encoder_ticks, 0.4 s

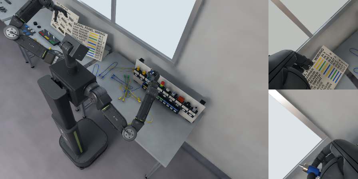R joints -14 67 41 121 101 -42 80, 469 -327 490, 39 92 -6, 91 -39 -17, 2, tips 14 28 90, 15 48 92, 5 38 53, -9 36 47, -18 35 43. L joints 48 132 -14 105 130 -81 2, 289 443 587, 0 0 -100, -100 0 0, 81, tips 13 10 103, 18 -89 104, 3 -90 105, -11 -90 102, -24 -88 86. Torso joints 797. Base. Camera -333 -715 1390, 52 32 -79, 65 -75 13
1883,2811,2514,3430,3192,1567,2959,2,14,28,90,15,48,92,5,38,53,-9,36,47,-18,35,43,2591,3547,1890,3238,3527,1128,2070,81,13,10,103,18,-89,104,3,-90,105,-11,-90,102,-24,-88,86,797,0,0,2048

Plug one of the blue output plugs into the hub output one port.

1959,2943,2545,3372,3253,1532,3044,0,16,41,84,18,36,85,5,38,53,-9,36,47,-18,35,43,2591,3547,1890,3237,3527,1128,2070,81,13,10,103,18,-89,104,3,-90,105,-11,-90,102,-24,-88,86,797,0,0,2048
